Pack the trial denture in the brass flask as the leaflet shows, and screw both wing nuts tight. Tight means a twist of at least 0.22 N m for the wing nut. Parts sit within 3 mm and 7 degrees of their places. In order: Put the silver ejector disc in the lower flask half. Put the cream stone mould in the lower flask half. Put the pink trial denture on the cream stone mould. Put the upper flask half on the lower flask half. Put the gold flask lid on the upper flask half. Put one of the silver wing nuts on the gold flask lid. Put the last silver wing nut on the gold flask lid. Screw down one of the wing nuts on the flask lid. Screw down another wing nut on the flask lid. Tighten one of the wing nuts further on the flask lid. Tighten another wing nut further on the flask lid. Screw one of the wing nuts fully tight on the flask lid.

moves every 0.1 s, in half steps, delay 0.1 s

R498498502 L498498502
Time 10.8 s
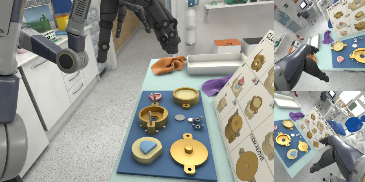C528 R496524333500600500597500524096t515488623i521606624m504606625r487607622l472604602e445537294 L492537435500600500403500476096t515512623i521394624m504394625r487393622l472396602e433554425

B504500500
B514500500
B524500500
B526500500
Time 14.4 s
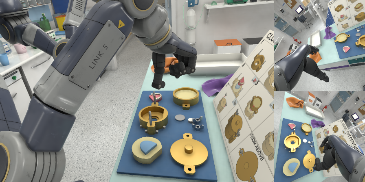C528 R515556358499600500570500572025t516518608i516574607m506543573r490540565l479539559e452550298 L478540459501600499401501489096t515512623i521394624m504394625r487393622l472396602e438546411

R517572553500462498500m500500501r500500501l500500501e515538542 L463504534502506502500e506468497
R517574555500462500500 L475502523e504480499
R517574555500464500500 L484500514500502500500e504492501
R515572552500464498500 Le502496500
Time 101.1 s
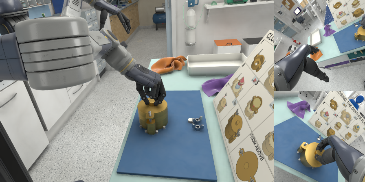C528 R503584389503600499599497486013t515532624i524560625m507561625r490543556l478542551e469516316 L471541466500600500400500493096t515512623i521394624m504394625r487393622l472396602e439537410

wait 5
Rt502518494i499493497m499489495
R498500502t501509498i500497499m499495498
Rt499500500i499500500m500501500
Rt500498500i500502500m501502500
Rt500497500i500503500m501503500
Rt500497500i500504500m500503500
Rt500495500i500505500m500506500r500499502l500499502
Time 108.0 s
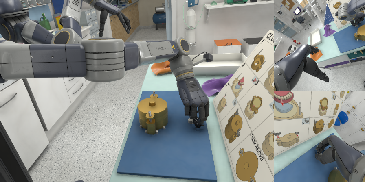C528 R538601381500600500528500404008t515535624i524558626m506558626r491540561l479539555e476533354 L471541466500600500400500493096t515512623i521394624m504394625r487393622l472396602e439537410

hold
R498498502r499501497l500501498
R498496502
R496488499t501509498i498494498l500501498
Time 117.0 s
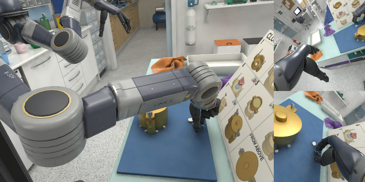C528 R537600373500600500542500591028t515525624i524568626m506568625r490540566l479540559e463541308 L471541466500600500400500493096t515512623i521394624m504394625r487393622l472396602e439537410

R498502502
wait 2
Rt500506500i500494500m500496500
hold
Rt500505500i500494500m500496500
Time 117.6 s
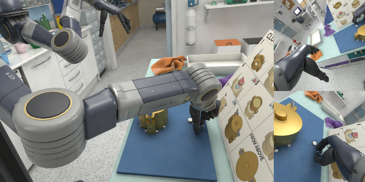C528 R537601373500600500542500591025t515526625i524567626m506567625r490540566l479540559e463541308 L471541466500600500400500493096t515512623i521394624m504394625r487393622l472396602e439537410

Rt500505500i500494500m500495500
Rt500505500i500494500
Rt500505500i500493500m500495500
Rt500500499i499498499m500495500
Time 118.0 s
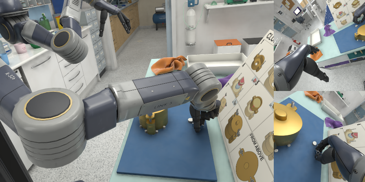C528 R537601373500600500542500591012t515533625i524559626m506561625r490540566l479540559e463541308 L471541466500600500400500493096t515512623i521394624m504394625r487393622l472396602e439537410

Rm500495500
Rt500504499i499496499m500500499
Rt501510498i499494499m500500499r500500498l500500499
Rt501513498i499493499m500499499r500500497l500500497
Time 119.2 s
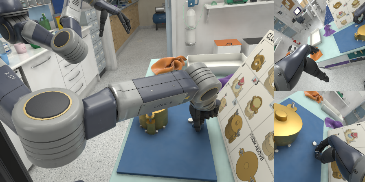C528 R537600373500600500542500591007t514535625i524556626m506559625r490540560l479541554e463541308 L471541466500600500400500493096t515512623i521394624m504394625r487393622l472396602e439537410

R484468516500504500500e499478492
R475458525498506500500e498466488
R463452534500508500500r499501499l500501499e496464485
R454450542500510500500e499460490
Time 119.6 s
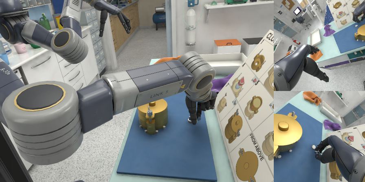C528 R534593376500600500544500590007t514535625i524556626m506559625r490541557l479541552e463536305 L471541466500600500400500493096t515512623i521394624m504394625r487393622l472396602e439537410

R449450548500512500500t503510497r499501499e499456492
R445454551500514500500t504511496i498493497m499495498r500502499e501454496
R443460553500514500500t504513496e504456503
R442466557500512500500e508456513
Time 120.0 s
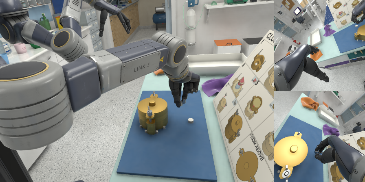C528 R523583386500600500552500585007t514535625i524556626m506559625r490542556l478542551e462526303 L471541466500600500400500493096t515512623i521394624m504394625r487393622l472396602e439537410

R442476557500514500500t503512496e510454517
R445484553500514500500e511462522
R452490546502512502500e513474524
R461496535502508502500e511484522
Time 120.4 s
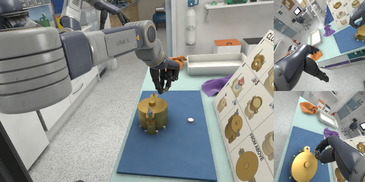C528 R511577398501600500561500579007t515535624i524556626m506558625r490543556l478542551e464516306 L471541466500600500400500493096t515512623i521394624m504394625r487393622l472396602e439537410

R475500523500506500500
R486502512
R493500505
hold
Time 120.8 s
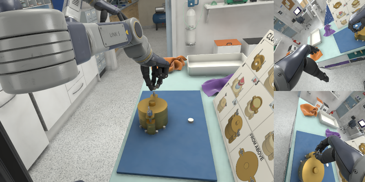C528 R505578403500600500564500576007t515535624i524556626m506558625r490543556l478542551e465513309 L471541466500600500400500493096t515512623i521394624m504394625r487393622l472396602e439537410

hold
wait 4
R498500500502500500500
R498500500504500503500
R498502500506500503500
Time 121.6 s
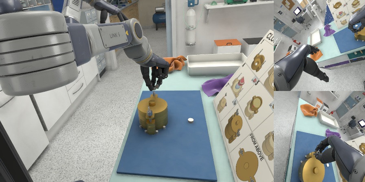C528 R505578403499600502564500576007t515535624i524556626m506558625r490543556l478542551e465514309 L471541466500600500400500493096t515512623i521394624m504394625r487393622l472396602e439537410

R500504500508500503500t502512497
R498504500508500503500
R498506500504500503500
R496510501
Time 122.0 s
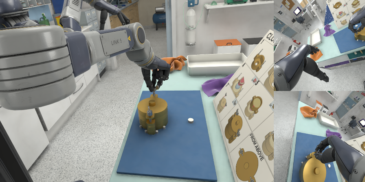C528 R505579403497600506564497576007t514535625i524556626m506558625r490543556l478542551e464517307 L471541466500600500400500493096t515512623i521394624m504394625r487393622l472396602e439537410

R496510501
R498510502
R498512502
R498510502
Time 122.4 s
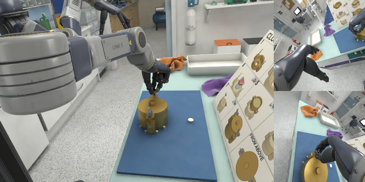C528 R505582403496600506564498576007t514535625i524556626m506558625r490543556l478542551e464518307 L471541466500600500400500493096t515512623i521394624m504394625r487393622l472396602e439537410

R498506502
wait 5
Rt501509498i499495499m500497499
Rt500503500i500499500m500499500
Rt500499500i500501500m500501500
Rt500498500i500502500m500502500
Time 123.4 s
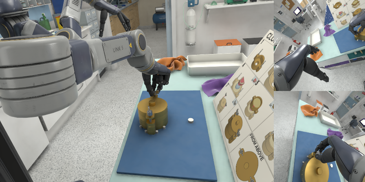C528 R505583403496600506564498576009t514534625i524557626m506559625r490543556l478542551e465519307 L471541466500600500400500493096t515512623i521394624m504394625r487393622l472396602e439537410

Rt500497499i500503499m500504499
Rt500496500i500505500m500505500
R496498499t501492499i500511499m500509500r500500503l500499504
Ri499509500m500506501r500498506l500499503
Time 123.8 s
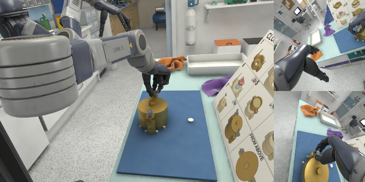C528 R506583403496600506565498576017t514530625i524561626m506563625r490543556l478542551e465519307 L471541466500600500400500493096t515512623i521394624m504394625r487393622l472396602e439537410

Rt501496500r500496505l500498506
Rt500499500r500498505
Rm501500500r500499504l501499504
Rr500501503
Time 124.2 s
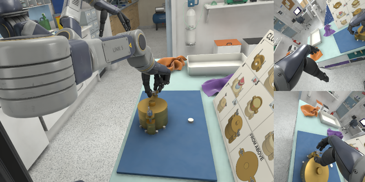C528 R505583403496600506565498576029t515525625i523569626m506568625r490540563l478539558e464519307 L471541466500600500400500493096t515512623i521394624m504394625r487393622l472396602e439537410

Rr500500502
R498498502
hold
R498494502
R498488502498500498500
R496480501494500497500
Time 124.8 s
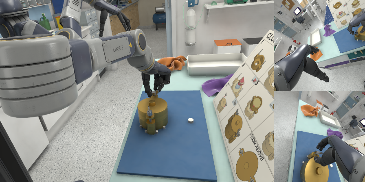C528 R505582403496600506565498576028t515525624i523569626m507568625r490540566l479539559e464519307 L471541466500600500400500493096t515512623i521394624m504394625r487393622l472396602e439537410

R496474503492500497500e504468513
R497474504493500495500e504472513
R498482502495500495500e503480510
R498490502496500497500e501490504
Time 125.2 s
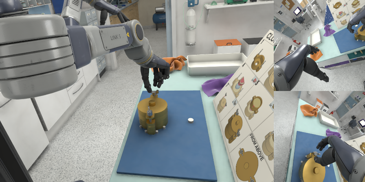C528 R505578403499600501565499576028t515525624i523569626m507568625r490540566l479539559e465514309 L471541466500600500400500493096t515512623i521394624m504394625r487393622l472396602e439537410

hold
hold
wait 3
Rt500496501i500506501m499495497
Rt500484502i498519502m498483485
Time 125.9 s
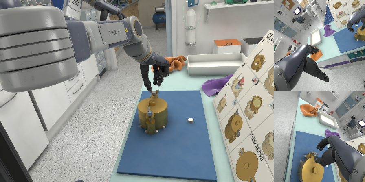C528 R505576403500600500564500576028t515525624i523569626m507568625r490540566l479539559e465512309 L471541466500600500400500493096t515512623i521394624m504394625r487393622l472396602e439537410

Rt500472500i495527500m499475465
Rt501470498i494527498m501482457
Rt500478497i494518496m501493471
Rm501501485
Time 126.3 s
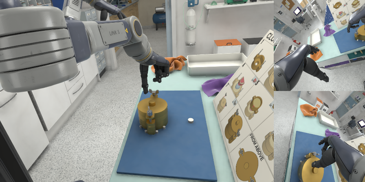C528 R505576403500600500565500576056t515499625i519596626m505543590r490540566l479539559e465512309 L471541466500600500400500493096t515512623i521394624m504394625r487393622l472396602e439537410

Rt500496499
hold
Rm500500499
Rt500502501i500494502
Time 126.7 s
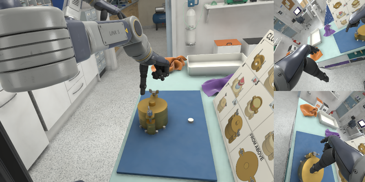C528 R505576403500600500564500576072t515488623i515605624m506544575r490540566l479539559e465512309 L471541466500600500400500493096t515512623i521394624m504394625r487393622l472396602e439537410

R492498501500506500500t500505501
R488498500500514500500t500505501
R478498499500526500500t500504501i500496501
R468498500500538500500t500507502i500491502m500500498r500500499l500500499
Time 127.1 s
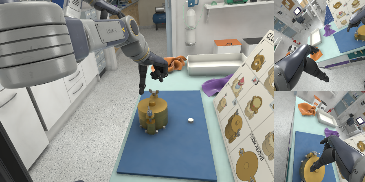C528 R504576403500600500570500571065t515492624i515599626m506544574r490540566l479539559e465511309 L471541466500600500400500493096t515512623i521394624m504394625r487393622l472396602e439537410

R462498499498546500500t500501501i500499500m500499500r500500501l500500501
R464498499500548500500t500505502i500495501m500500499r500500499l500500499e511478528
R472498500500538500500t500510502i500491501m500500497r500500497l500500498
R482498500500524500500t500513502i500487501m500500497l501500497
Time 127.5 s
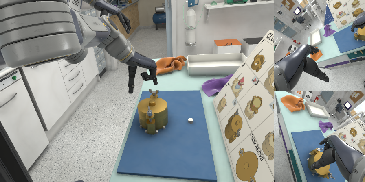C528 R497576403500600500590500544056t515498626i515593627m506543573r490540565l479539559e466507313 L471541466500600500400500493096t515512623i521394624m504394625r487393622l472396602e439537410

R490498501500512500500t500494499i500507499m500500502r500500502l500500501
Ri500514498r500500502
Rr500500502l500500502
Rt500497499r500500501
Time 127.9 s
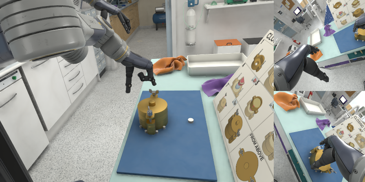C528 R495576403500600500593500536059t515496625i515597626m506543574r490540565l478539559e467506316 L471541466500600500400500493096t515512623i521394624m504394625r487393622l472396602e439537410

hold
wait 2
R498504502
R498512502
R498520502
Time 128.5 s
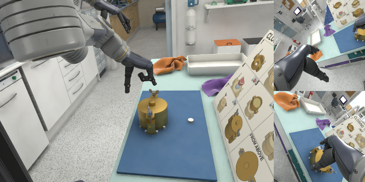C528 R495577403500600500593500537061t515495625i515598626m506544574r490540566l479539559e467506316 L471541466500600500400500493096t515512623i521394624m504394625r487393622l472396602e439537410

R498524500
R496522499
R498514500
R505506495e499500496
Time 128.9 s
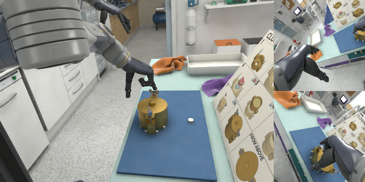C528 R495582403500600500593500537061t515495625i515598626m506544574r490540566l479539559e468509316 L471541466500600500400500493096t515512623i521394624m504394625r487393622l472396602e439537410

R510502487e495496493
R508500483
R505498480
R499498480i499501499
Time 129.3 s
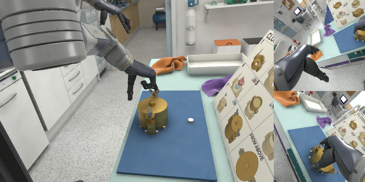C528 R497583400500600500593500537061t515495625i516598626m506544574r490540566l479539559e467509315 L471541466500600500400500493096t515512623i521394624m504394625r487393622l472396602e439537410

R495498479
R489500478i498500499
R484500482i497499499
R480500485i497499499
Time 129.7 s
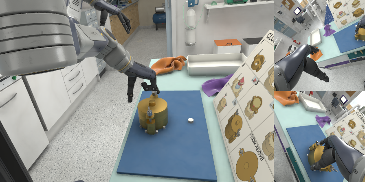C528 R496582397500600500593500537062t515495625i517600626m506544574r490540566l479539559e465509310 L471541466500600500400500493096t515512623i521394624m504394625r487393622l472396602e439537410

R475502493i498499498
R473502503i500501498e503496508
R476500511i501502498
R482498518
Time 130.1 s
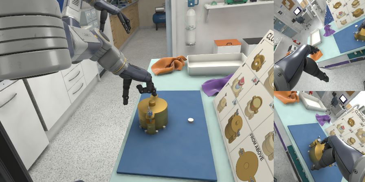C528 R492583395500600500593500536062t515495625i513601624m506544574r490540566l479539559e464508309 L471541466500600500400500493096t515512623i521394624m504394625r487393622l472396602e439537410

R483496522
R488496527i502499501
R492498529i504499502
R498498532i505500502
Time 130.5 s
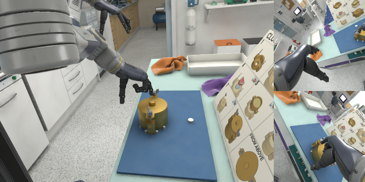C528 R490583397500600500594500535062t515495625i511600623m506544574r490540566l479539559e466509313 L471541465500600500400500493096t515512623i521394624m504394625r487393622l472396602e439537410

R507498527i505501501
R512498520i505503500
R517498512
R520498505i502505499e501496504
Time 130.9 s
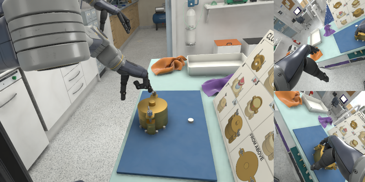C528 R491583403500600500593500536060t515495625i516597626m506544574r490540566l479539559e469510317 L471541466500600500400500493096t515512623i521394624m504394625r487393622l472396602e439537410

R520498499
R517500492i500505499
R514500488
R513498481i499504499
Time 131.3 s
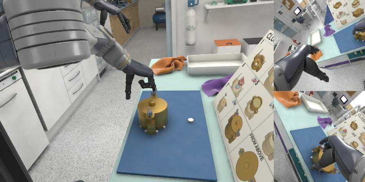C528 R495583403500600500593500537061t515495625i518598626m506544574r490540566l479539559e468510316 L471541466500600500400500493096t515512623i521394624m504394625r487393622l472396602e439537410

R507498479
R501498478i498503499
R495500477i497502499
R491500479i497500500
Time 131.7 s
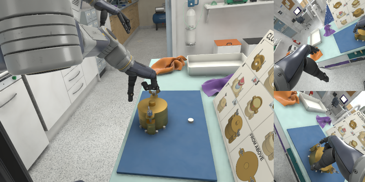C528 R497583399500600500593500537063t515495625i519602625m506544574r490540566l479539559e466510312 L471541466500600500400500493096t515512623i521394624m504394625r487393622l472396602e439537410

R484500482i496497500
R479498487i496495501e493492491
R477500493i495493501e496492497
R476500501i497493501
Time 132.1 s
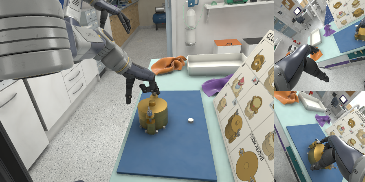C528 R495583395500600500593500537064t515495625i516605624m506544574r490540566l479539559e464509309 L471541466500600500400500493096t515512623i521394624m504394625r487393622l472396602e439537410

R475500509i498492502
R476500515i500493502
R479500519i502493502
R483500524
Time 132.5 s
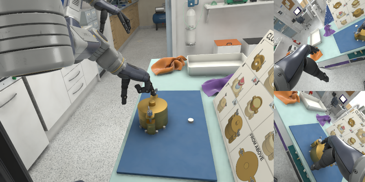C528 R491583396500600500593500536062t515495625i511601624m506544574r490540566l479539559e465509310 L471541466500600500400500493096t515512623i521394624m504394625r487393622l472396602e439537410

R488500527i504495502
R496500528i504498501
R503500527500498500500
R507498521i503503500
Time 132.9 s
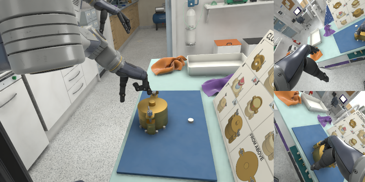C528 R490583400500600500593500536059t515495625i513593626m506544574r490540566l479539559e468510315 L471541466500600500400500493096t515512623i521394624m504394625r487393622l472396602e439537410

R512498514i502506500
R517498506i502507499e502496502
R518498500i501508498e500496500
R519500494i501509498e497498492
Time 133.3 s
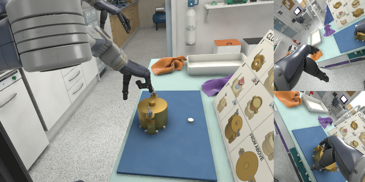C528 R493583403500600500593500537059t515494625i516593627m506544574r490540566l479539559e469510317 L471541466500600500400500493096t515512623i521394624m504394625r487393622l472396602e439537410

R516500486i499509498
R513498481
R509498479i498505498
R501498478
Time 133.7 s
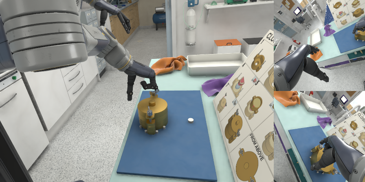C528 R497583401500600500593500537063t515494625i518601626m506544574r490540566l479539559e468510315 L471541466500600500400500493096t515512623i521394624m504394625r487393622l472396602e439537410

R495500477i497501499
R491500479
R484500480i496499499
R477500487i496499499
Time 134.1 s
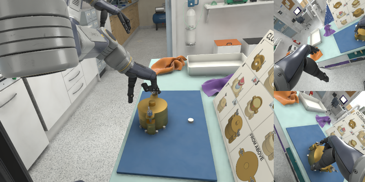C528 R497583397500600500593500537063t515495625i517602625m506544574r490540566l479539559e465510311 L471541466500600500400500493096t515512623i521394624m504394625r487393622l472396602e439537410

R477500493i497498499
R482502498i499500498
Ri500502498
Ri501502498
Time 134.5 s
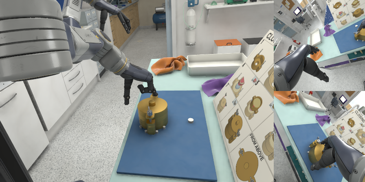C528 R494583395500600500593500537063t515495625i512601625m506544574r490540566l479539559e464510309 L471541466500600500400500493096t515512623i521394624m504394625r487393622l472396602e439537410

hold
Ri502498502
R498498502i502497503
R494498503i502496502e501492504
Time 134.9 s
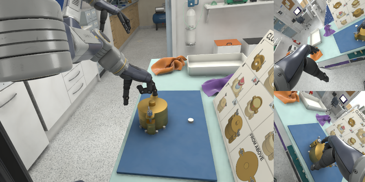C528 R493583395500600500593500537064t515495625i514603623m506544574r490540566l479539559e464510309 L471541466500600500400500493096t515512623i521394624m504394625r487393622l472396602e439537410

R483498506i501495502
R478500511i501494502
R480500518
R481500522i503493502
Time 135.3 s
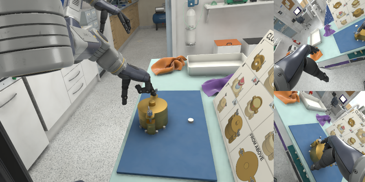C528 R492583395500600500593500536063t515495625i513602625m506544574r490540566l479539559e465509310 L471541466500600500400500493096t515512623i521394624m504394625r487393622l472396602e439537410

R486500526
R494500528
R501498526i503501500
R507498521i503503499
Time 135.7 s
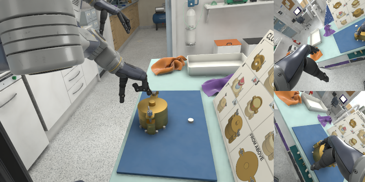C528 R490583400500600500593500536059t515495625i514594627m506544574r490540566l479539559e467510314 L471541466500600500400500493096t515512623i521394624m504394625r487393622l472396602e439537410

R514498516i502505499
R517500510i501506499
R518500504i500507499e501496504
R519498496i500507498
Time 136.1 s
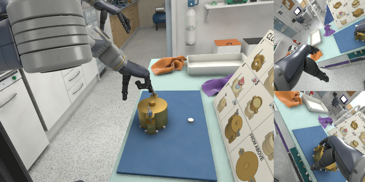C528 R492583403500600500593500537059t515494625i517594627m506544574r490540566l479539559e469511317 L471541466500600500400500493096t515512623i521394624m504394625r487393622l472396602e439537410

R517498490i499507498
R516498486i498507498
R511498481
R505500476i497504498
